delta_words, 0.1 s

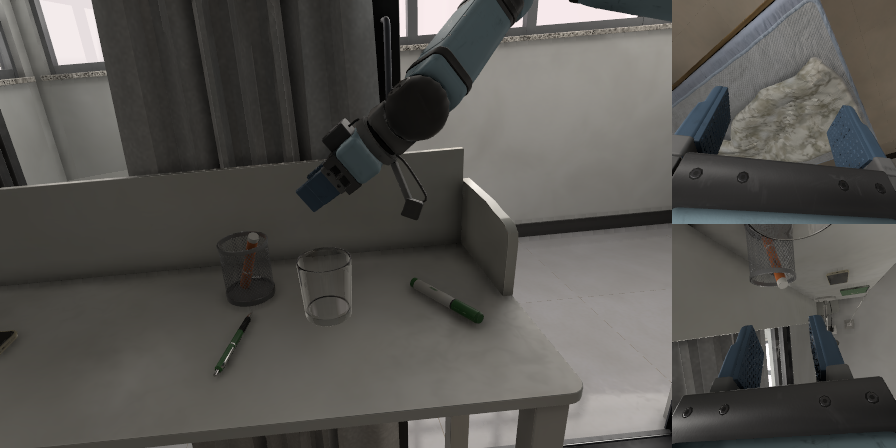R -41 181 585, -77 60 21, -22 7 -97, 46. L 449 -22 -52, 0 100 0, 75 0 -67, 94. Camera 1124, -3 37 93, 100 8 0

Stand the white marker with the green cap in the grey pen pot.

R right 42 down 3 near 18 tipnear 2 cw 9 tipright 2 L right 0
